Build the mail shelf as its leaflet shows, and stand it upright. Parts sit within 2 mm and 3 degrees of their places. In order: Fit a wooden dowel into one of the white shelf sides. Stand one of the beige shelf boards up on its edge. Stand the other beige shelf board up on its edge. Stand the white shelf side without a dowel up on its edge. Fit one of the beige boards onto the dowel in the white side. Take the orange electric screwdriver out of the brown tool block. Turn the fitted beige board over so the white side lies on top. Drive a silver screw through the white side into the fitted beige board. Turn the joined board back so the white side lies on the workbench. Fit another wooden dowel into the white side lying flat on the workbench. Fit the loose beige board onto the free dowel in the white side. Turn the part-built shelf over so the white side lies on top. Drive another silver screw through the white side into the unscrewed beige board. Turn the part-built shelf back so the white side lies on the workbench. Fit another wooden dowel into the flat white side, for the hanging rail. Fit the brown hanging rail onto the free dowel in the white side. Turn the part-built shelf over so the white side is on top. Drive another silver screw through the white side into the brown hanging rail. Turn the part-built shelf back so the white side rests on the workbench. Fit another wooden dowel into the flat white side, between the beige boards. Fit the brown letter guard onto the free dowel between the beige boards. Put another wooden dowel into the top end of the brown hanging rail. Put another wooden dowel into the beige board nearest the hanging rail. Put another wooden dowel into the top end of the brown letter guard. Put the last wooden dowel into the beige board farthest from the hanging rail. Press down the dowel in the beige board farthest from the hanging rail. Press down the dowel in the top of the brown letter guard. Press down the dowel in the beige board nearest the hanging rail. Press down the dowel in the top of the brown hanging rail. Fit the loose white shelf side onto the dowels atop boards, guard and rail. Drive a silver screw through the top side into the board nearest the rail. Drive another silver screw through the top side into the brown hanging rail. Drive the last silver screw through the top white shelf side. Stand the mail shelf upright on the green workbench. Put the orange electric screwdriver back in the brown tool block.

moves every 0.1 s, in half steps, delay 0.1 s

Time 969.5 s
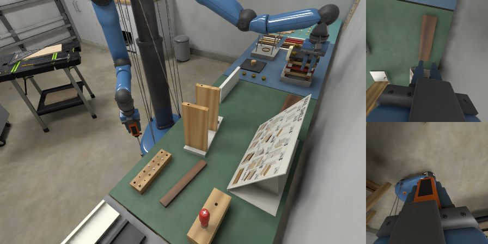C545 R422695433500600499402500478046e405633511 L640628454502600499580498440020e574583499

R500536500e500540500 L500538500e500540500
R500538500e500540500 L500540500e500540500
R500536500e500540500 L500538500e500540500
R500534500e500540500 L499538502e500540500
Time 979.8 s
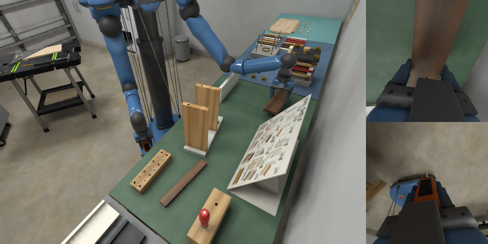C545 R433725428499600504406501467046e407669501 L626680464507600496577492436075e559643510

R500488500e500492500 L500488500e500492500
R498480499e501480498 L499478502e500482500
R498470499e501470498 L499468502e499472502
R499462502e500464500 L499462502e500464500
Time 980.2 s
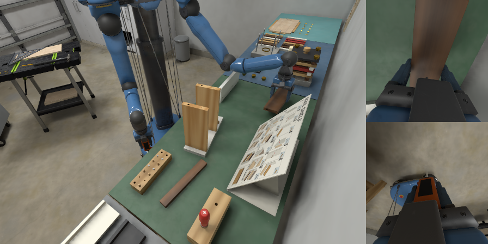C545 R433722428499600504406501467046e407667501 L626677464507600496577492436075e559641510

R499454502e500460500 L500454500e500460500
R499446502e500460500 L500446500e501458498
R500450500e501460498 L499452502e500460500
R500456500e501460498 L499456502e500460500
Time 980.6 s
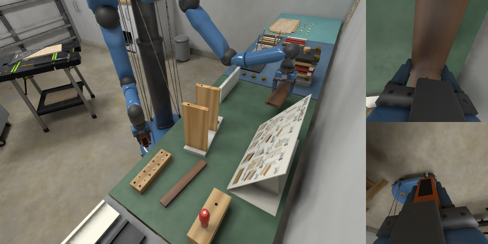C545 R433711428499600503406501467046e407658501 L627666464507600495577492436075e559632509

R500458500e500460500 L499458502e500460500
R499460502e500460500 L500460500e500460500
R499460502e500460500 L500460500e500462500
R499460502e500460500 L499460502e500462500
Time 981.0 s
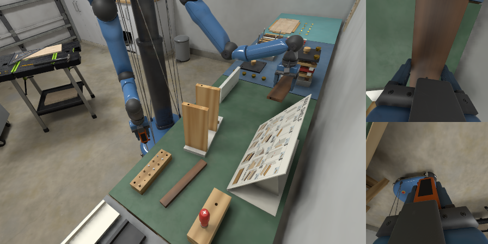C545 R433703428499600504406501467046e407649501 L627658464507600496577492436075e559623509

R500458500e501460498 L499456502e500460500
R500458500e501460498 L499458502e500462500
R500456500e500460500 L500458500e500462500
R499458502e500460500 L500460500e500462500
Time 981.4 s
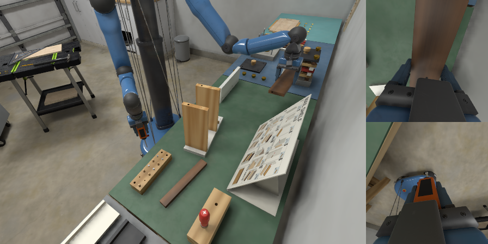C545 R433695428499600504406501467046e407641501 L626650464507600496577492436075e559615509

R499458502e500460500 L500458500e500460500
R499460502e500460500 L499458502e499462502
R500460500e500460500 L499458502e499462502
R500458500e500460500 L499458502e500462500
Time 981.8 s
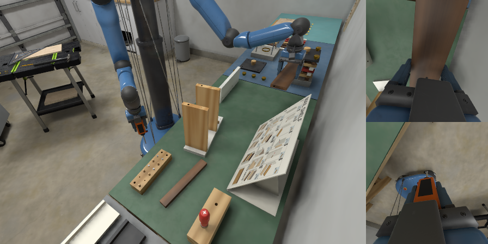C545 R433685428499600504406501467046e407632501 L627640464507600496577492436075e559606509

R500458500e500460500 L499458502e500462500
R499458502e500460500 L500458500e500460500
R499458502e500460500 L500458500e500460500
R499458502e500460500 L499458502e500462500
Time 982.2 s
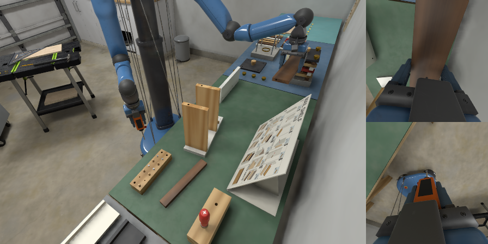C545 R433676428499600504406501467046e407623501 L627631464507600496577492436075e559597509

R500460500e500460500 L499460502e499462502
R500460500e501460498 L499462502e499462502
R500464500e500460500 L499464502e497462501
R499474502e500464500 L500472500e497468501
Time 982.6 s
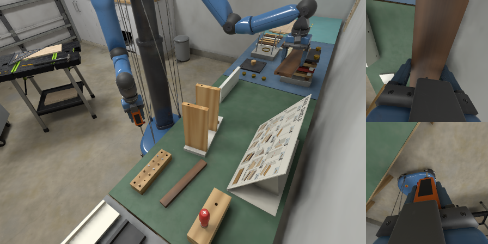C545 R433668428499600504406501467046e407614501 L627623464507600496577492436075e559588509

R499482502e500478500 L500482500e497480501
hold
hold
hold
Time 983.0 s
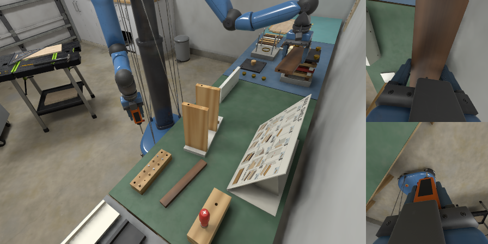C545 R433665428499600504406501467046e407609501 L626620464507600496577492436075e559583510

hold
hold
L499496502 B501498500
B504492500
B508481500
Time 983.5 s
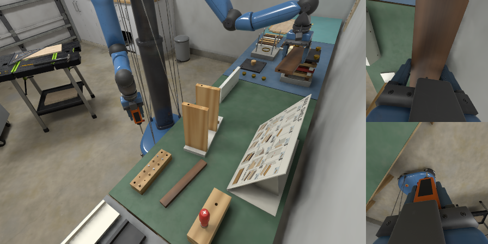C545 R433665428499600504406500467046e407609501 L626620464507600496577492436075e559583509

B514468499
B519457499
B522450499
B523446499
